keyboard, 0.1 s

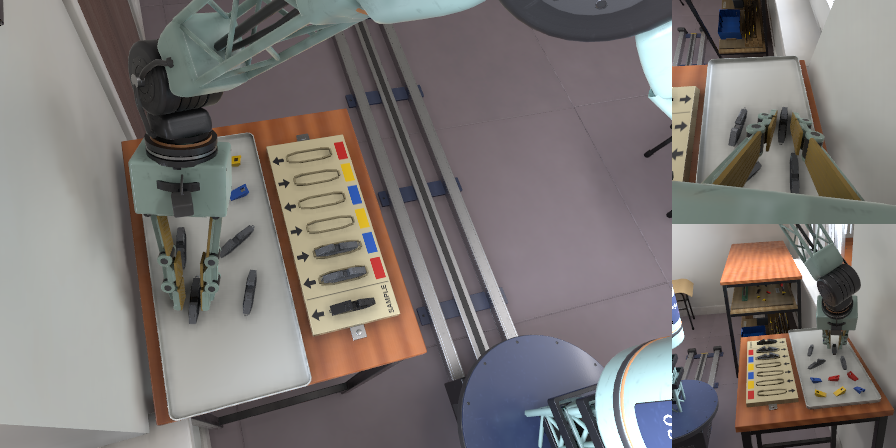R -127 767 212, 0 83 -56, -100 0 -1, 28. Base. Camera 805, 12 91 40, 99 -13 0

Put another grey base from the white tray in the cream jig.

> x28
